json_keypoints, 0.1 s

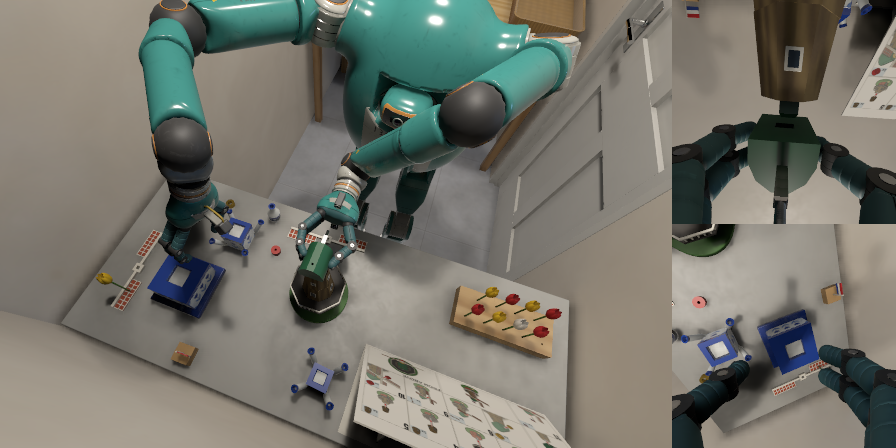R 578 -289 260, 21 -15 -97, 94 -25 24, 61, tips 0 -40 146, 12 39 147, -12 39 147. L 521 -70 229, 100 -1 0, 1 100 -2, 43, tips 0 30 145, 12 -31 146, -12 -28 146. Base. Camera 737 25 832, -44 -13 -89, -34 94 3
{"right": {"points": [552.6, -271.5, 376.4, 539.5, -279.1, 250.6, 615.9, -299.2, 270.1], "thumb": [0.0, -39.7, 145.6], "index": [11.5, 38.6, 146.6], "middle": [-11.5, 38.9, 146.8]}, "left": {"points": [400.6, -68.6, 229.4, 520.9, -38.7, 228.7, 520.2, -101.3, 230.0], "thumb": [0.0, 30.2, 144.9], "index": [11.5, -30.6, 146.5], "middle": [-11.5, -28.2, 146.4]}, "base": [0.0, 0.0, 0.000]}

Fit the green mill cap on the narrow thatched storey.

{"right": {"points": [552.3, -271.7, 376.6, 539.0, -279.3, 250.8, 615.8, -299.5, 270.4], "thumb": [0.0, -39.8, 145.6], "index": [11.5, 39.0, 146.6], "middle": [-11.5, 39.5, 146.8]}, "left": {"points": [401.8, -65.7, 221.4, 522.1, -43.4, 220.7, 521.5, -91.1, 221.9], "thumb": [0.0, 8.0, 137.8], "index": [11.5, -13.4, 141.9], "middle": [-11.5, -11.6, 141.6]}}
